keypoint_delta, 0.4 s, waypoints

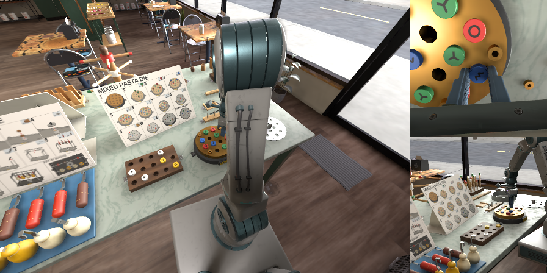R 94 562 495, 0 100 -1, 33 1 94, 25. Camera 627, 0 77 64, 100 0 0

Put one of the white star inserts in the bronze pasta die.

R500498500497499491503499509
